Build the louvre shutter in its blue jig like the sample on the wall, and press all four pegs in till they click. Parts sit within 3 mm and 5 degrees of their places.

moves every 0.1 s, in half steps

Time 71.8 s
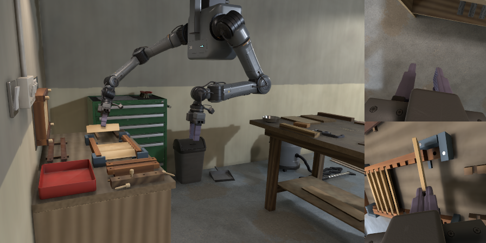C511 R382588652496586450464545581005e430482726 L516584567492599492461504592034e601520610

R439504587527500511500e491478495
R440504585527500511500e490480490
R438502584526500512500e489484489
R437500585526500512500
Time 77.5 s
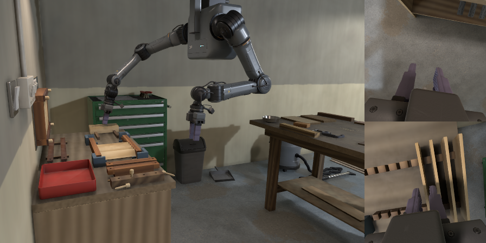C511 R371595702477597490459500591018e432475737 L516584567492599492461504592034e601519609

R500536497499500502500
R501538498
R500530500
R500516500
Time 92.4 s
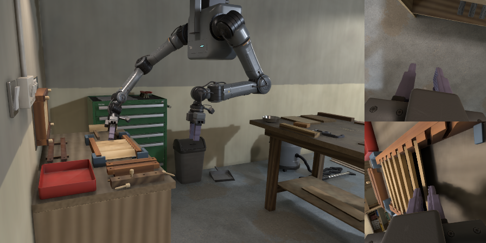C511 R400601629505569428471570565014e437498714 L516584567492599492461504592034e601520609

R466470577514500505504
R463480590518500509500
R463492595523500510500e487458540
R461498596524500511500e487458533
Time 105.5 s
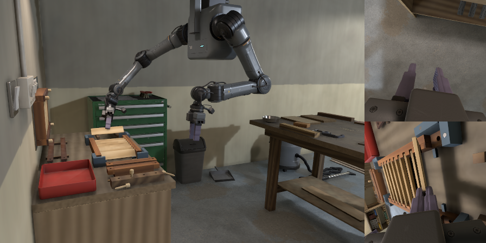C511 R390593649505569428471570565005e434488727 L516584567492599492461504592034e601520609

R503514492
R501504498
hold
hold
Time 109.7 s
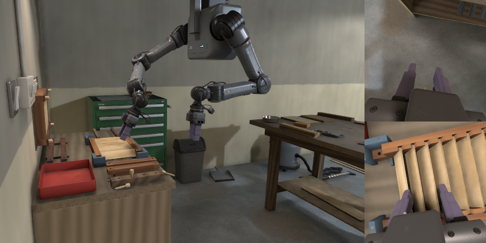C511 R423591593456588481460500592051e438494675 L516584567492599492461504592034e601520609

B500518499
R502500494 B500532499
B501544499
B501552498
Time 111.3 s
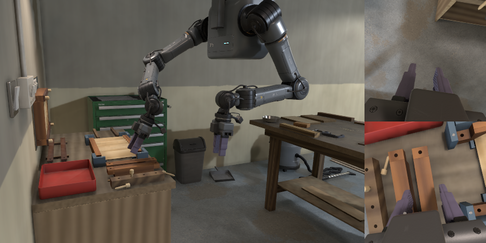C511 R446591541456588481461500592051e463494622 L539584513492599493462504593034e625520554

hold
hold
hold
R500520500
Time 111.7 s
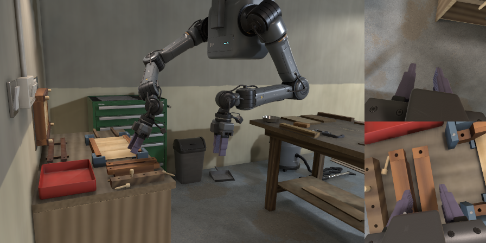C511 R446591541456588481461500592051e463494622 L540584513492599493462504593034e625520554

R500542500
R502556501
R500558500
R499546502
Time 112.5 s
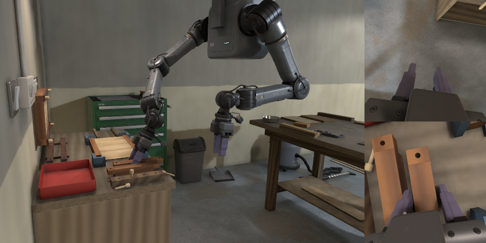C511 R446606540456588481461500592051e470500617 L540584513492599493462504593034e625519553

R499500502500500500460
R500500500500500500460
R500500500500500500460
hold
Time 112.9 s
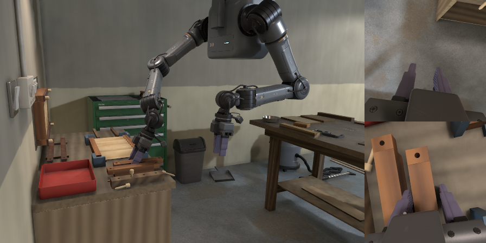C511 R446606541456588481461500592051e470500617 L540584513492599493462504593034e625519553

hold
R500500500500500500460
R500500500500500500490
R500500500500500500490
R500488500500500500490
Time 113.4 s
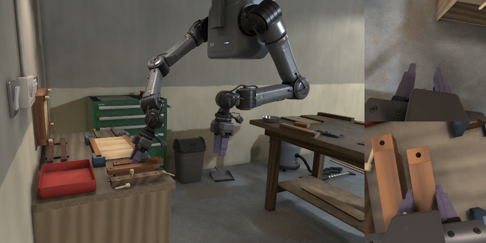C511 R446606541456588481461500592038e470500617 L540584513492599493462504593034e625519553

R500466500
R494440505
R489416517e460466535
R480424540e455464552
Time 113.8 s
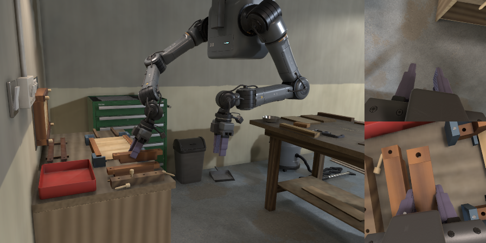C511 R445594542456588481461500592038e464495623 L540584513492599493462504593034e625519553

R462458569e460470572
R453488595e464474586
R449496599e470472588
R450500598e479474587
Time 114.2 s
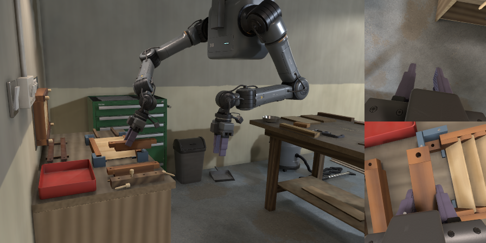C511 R436588561456588481461500592038e455489641 L540584513492599493462504593034e625520554

R450500595500498500500e485472585
R451500596e491470581
R450500598e495470579
R450500598e500472576
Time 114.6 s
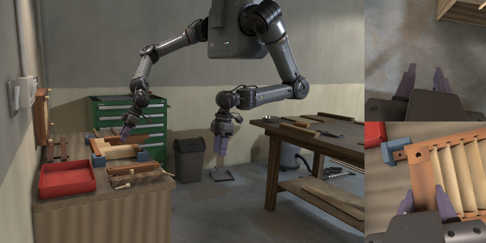C511 R425588582456588481461500592038e453482659 L540584513492599493462504593034e625520554

R451500596e505474572
R450498595e507474566
R449500597e511476564
R449498597500498500500e514478561
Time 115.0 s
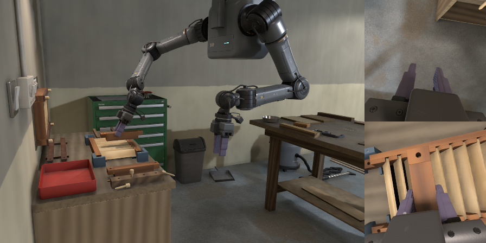C511 R413588604456588481460500592038e455476675 L540584513492599493462504593034e625520554

R451498596e514480554
R451498596e517482551
R450500598e517486543
R449500597e515488537
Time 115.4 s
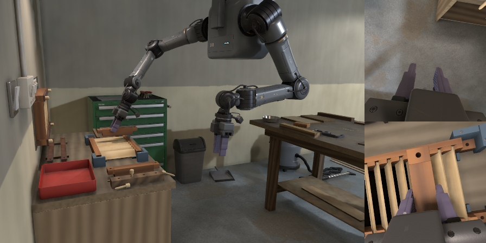C511 R402588626456588480460500591038e458472686 L540584513492599493462504593034e625520554

R451502596e514490531
R453506590e511496521
R458514581e509504512
R468520561e504512501
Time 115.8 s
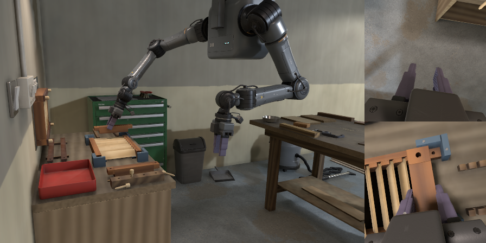C511 R392590646456588480460501591038e461472691 L540584513492599493462504593034e625520554

R481520538502498501500
R489514517
hold
hold
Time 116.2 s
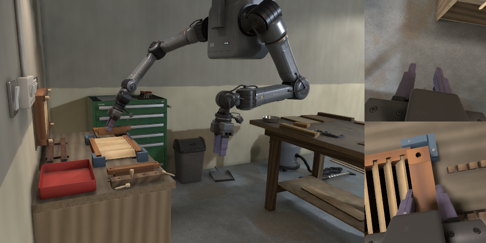C511 R389593651456588480459500591038e461474690 L540584513492599493462504593034e625520553

hold
hold
R485498493
R470498487
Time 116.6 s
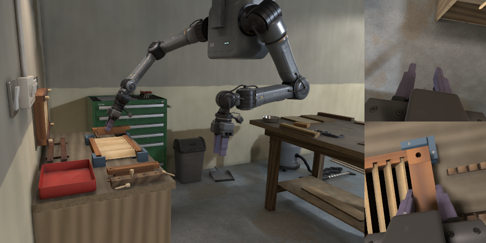C511 R388593651456588480459500591038e461474689 L540584513492599493462504593034e625520553

R467498484
R476498489501500498500
R489498494
R496498499
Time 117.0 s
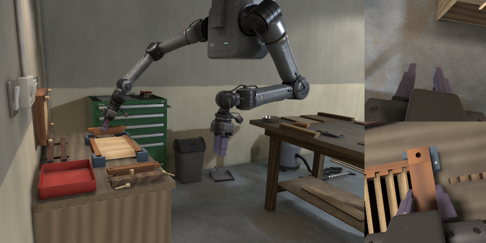C511 R382593648457588481459500591038e459476684 L540584513492599493462504593034e625520553

hold
hold
R500506500
R500512503
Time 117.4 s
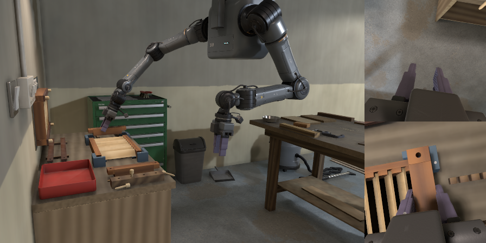C511 R382594648457588481459500591038e459476684 L540584513492599493462504593034e625520553

R502518501
R501522498
R498524499
R500526500
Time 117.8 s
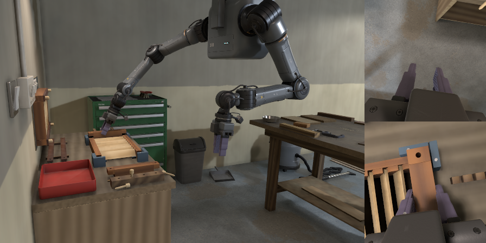C511 R382599648457588481459500591038e459480681 L540584513492599493462504593034e625520553

R500528500
R500528500
R501524498
R501520498
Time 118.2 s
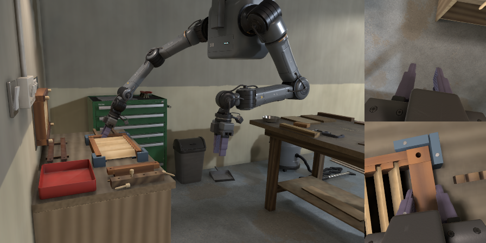C511 R383605648457588481459500591038e460486677 L540584513492599493462504593034e625520553

hold
R500502500
hold
R502502501500500500500
hold
R500500500
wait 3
R500500500500500500510
R500500500500500500508
hold
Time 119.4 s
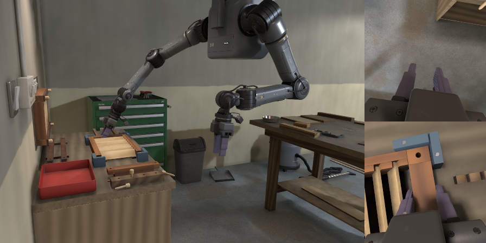C511 R382606648456588480459500591038e460487676 L540584513492599493462504593034e625520554

hold
hold
hold
hold
R500484500
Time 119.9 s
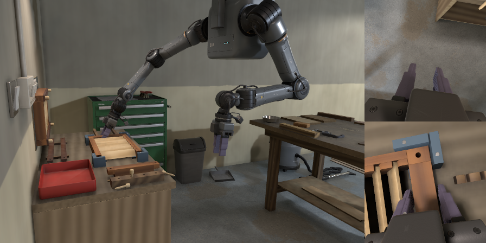C511 R383606648456588480459500591046e460487676 L540584513492599493462504593034e625520554

R501464498
R511454479
R530458448500500500504
R544476420e494478505
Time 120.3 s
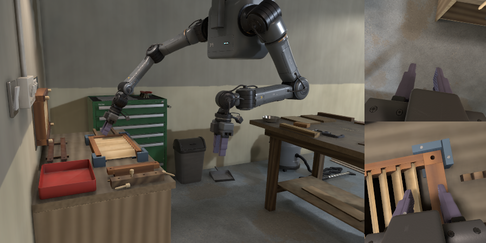C511 R387596640456588481459500591046e459480682 L540584513492599493462504593034e625520554

R550494412e490492487
R551500408e491504478
R551500408e492508474
R551500408e492510468
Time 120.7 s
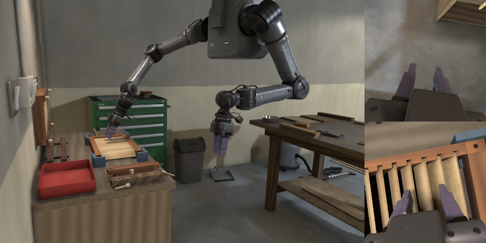C511 R399596620456588481459500591050e457479678 L540584513492599493462504593034e625520553

R552502406e491514463
R552500409e492516458
R552500409e494518455
R551500408e495520448
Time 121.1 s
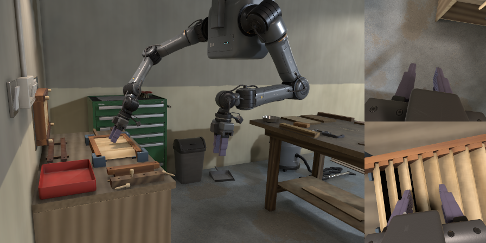C511 R409596602456588480459500591050e456483669 L540584513492599493462504593034e625520553

R551502408e495520444
R551500408e499522442
R552500409500502500500e503524437
R552502409e506524434
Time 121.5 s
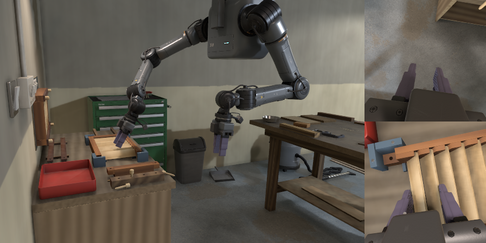C511 R422596578456588481460500591050e455488656 L540584513492599493462504593034e625520553

R551502408e509524429
R551500408e514524430
R551498408e519522426
R552500409e523522424
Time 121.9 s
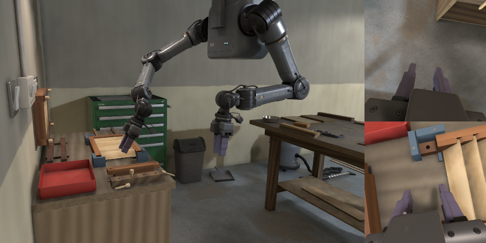C511 R433596558456588481460500591050e458493639 L540584513492599493462504593034e625520553

R552500409e527520422
R552500409e534520423
R549500409e541518420
R546500417e540512425
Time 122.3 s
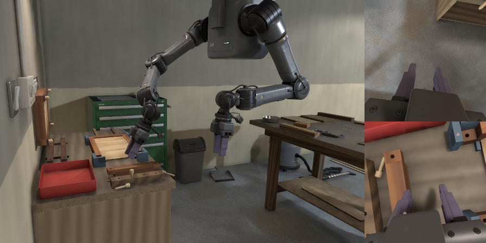C511 R443597540456588481460500591050e466498621 L540584513492599493462504593034e625520553

R540500428e538508434
R531500446e532504449
R520500465
R508500483
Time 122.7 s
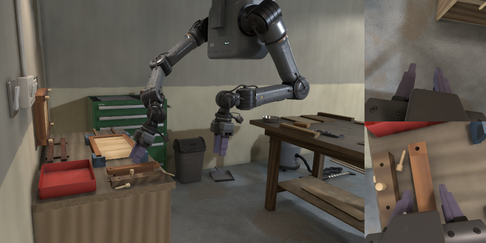C511 R450597527456588481460500591050e473499609 L540584513492599493462504593034e625520553

R502500494498500499500
R500500500
hold
hold
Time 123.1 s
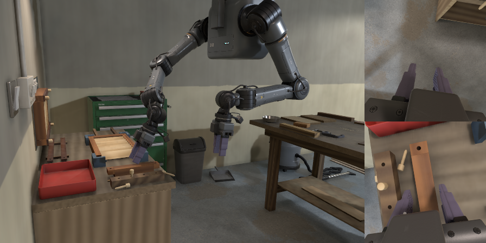C511 R451597527456588480460500591050e474499609 L540584513492599493462504593034e625520554

R500510500
R499522502
R502532501
R503536500
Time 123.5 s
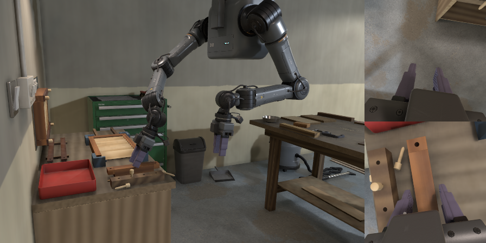C511 R450601527456588480460500592050e476501608 L540584513492599493462504593034e625520554

R500530500
R500520500
R500510500
hold
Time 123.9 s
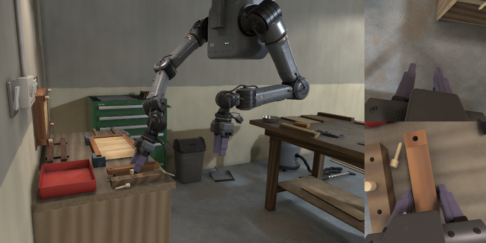C511 R451606527456588480460500591050e479503606 L540584513492599493462504593034e625520554

hold
R498500499500500503460
R498500499500500503460
R500500500500500500460
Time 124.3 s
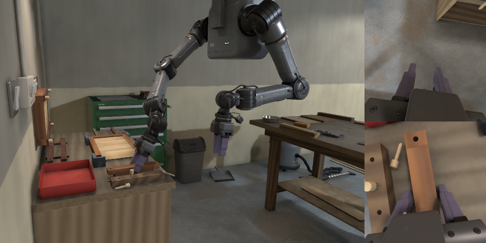C511 R451606527455587480460500591050e479503606 L540584513492599493462504593034e625520554

hold
hold
R501500498500500500460
hold
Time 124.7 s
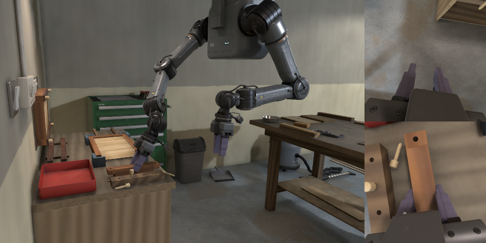C511 R450606527456587481460500591038e479503606 L540584513492599493462504593034e625520554

hold
R500492500
R500474500
R499450502e468480518
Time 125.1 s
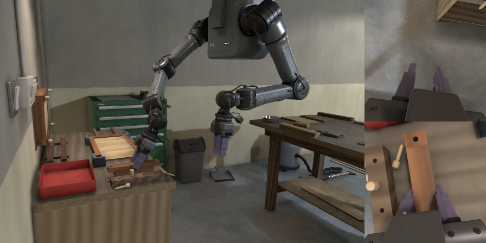C511 R451602527456588480460500591038e478502607 L540584513492599493462504593034e625520554

R495426506e457472527
R486422522e451472541
R469446550e451478561
R456474574e453484575
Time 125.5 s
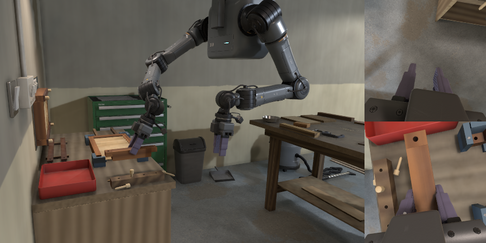C511 R446589535456587480460500591038e467497617 L540584513492599493462504593034e625519554

R450492585e456484580
R447498585e464482580
R448502584e470482578
R452506579e476482570
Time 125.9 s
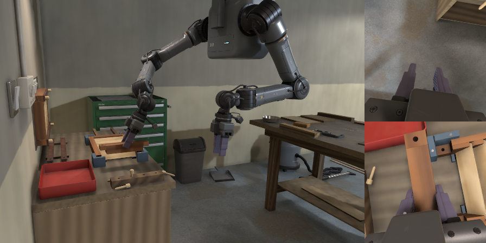C511 R435588554456588480460500591038e459493634 L540584513492599493462504593034e625519554

R459514570
R467518553
R480520533500498500500
R489516517
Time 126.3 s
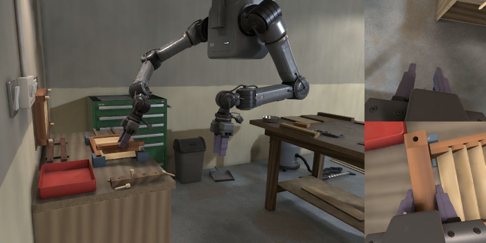C511 R428592564456588480459500591038e457491644 L540584513492599493462504593034e625520554

hold
hold
hold
R498506499
R497512500
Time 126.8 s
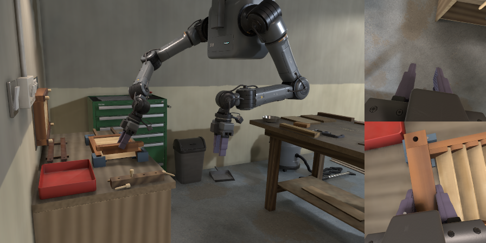C511 R428593564456588480459500591038e457492644 L540584513492599493462504593034e625520553

R500518500500502500500
R500520500
R501524498
R500528500e507508485
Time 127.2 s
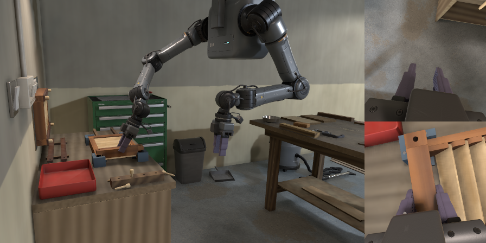C511 R428598564456588481460500591038e459494643 L540584513492599493462504593034e625520553

R501528498
R498526499
R500524500
R499518502
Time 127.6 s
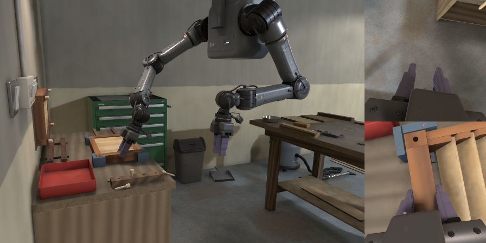C511 R428604564456588480459500591038e461497640 L540584513492599493462504593034e625519553

R499510502
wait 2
R500500500500500500510
R500500500500500500508
hold
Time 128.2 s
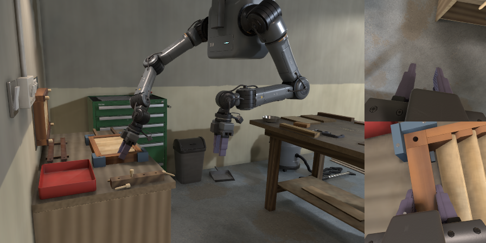C511 R428606564456587480460500591038e461497639 L540584513492599493462504593034e625519553

hold
hold
hold
R499488502
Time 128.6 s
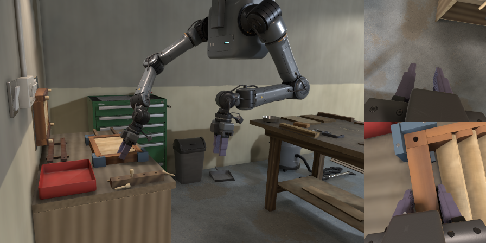C511 R428606564456587480460500591046e461497639 L540584513492599493462504593034e625519553

R499468502
R497456520501498498500
R493458555505494496500e475462556
R487470586508492496500e476460570
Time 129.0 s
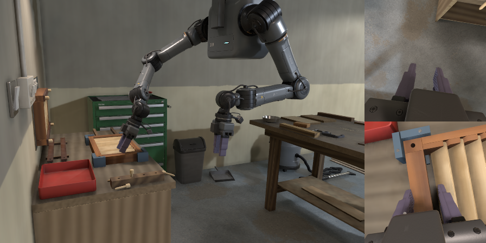C511 R427598570457588481458499591046e457492647 L540584513492599493462504593034e625519553

R486486600508492493500e485466579
R490500605508490493493e493468578
R487502606508490493500e498468574
R486500607509490492500e502470572
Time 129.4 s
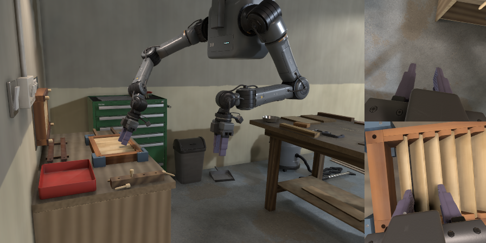C511 R424596593463591483451496587046e455484665 L540584513492599493462504593034e625519554

R486500607508490493500e506470570
R488500607508490493500e510470566
R487500606508492493500e514472564
R487500606508492493500e515474557
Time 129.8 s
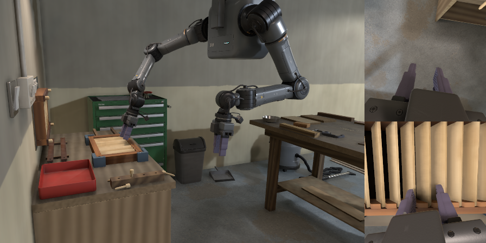C511 R422596614468594486445494583039e457478680 L540584513492599493462504593034e625520554

R486500607508490493500e517474553
R486500607508490493500e518476549
R486500607508490493500e519478545
R486500607509490492500e518480539
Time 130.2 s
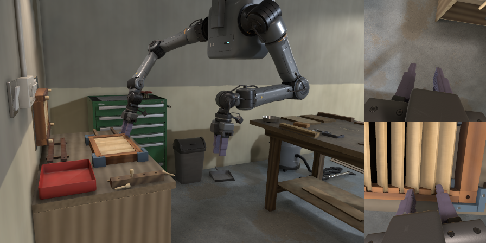C511 R418596641474596490438492578039e461472691 L540584513492599493462504593034e625519554

R487500609509490492500e519480537
R488500607508490493500e515486529
R486498607508492493500
R486498607509492495500
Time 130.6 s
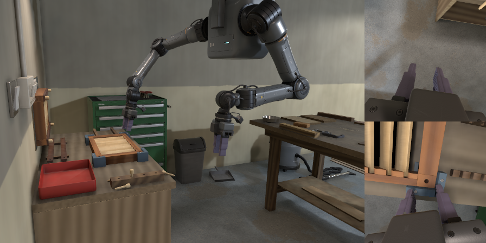C511 R415596666481598494432491572039e465469698 L540584513492599493462504593034e625519553

R488500607509490495500
R488500607508490493500
R486500607508490493500
R484498606508490493500
